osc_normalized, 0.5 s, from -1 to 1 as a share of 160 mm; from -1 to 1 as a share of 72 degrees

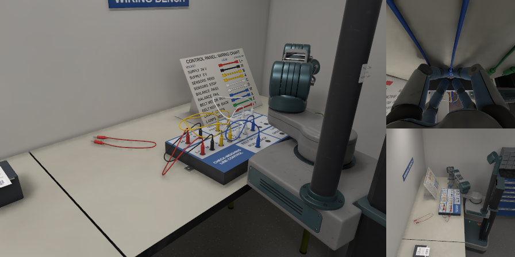R 458 -272 845, -19 68 -71, -81 29 50, 19, tips 0 -20 157, 19 0 157, 0 18 158, -18 0 157. Base. Camera -371 663 1317, 79 -46 -41, -50 -86 0

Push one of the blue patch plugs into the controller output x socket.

[0.000, 0.000, 0.000, 0.000, 0.000, 0.000, 1.00, 0.000, 0.148, -0.083, -0.217, 0.000, -0.138, 0.000, -0.190, -0.139, 0.193, 0.000, -0.133, 0.000, 0.000, 0.000]
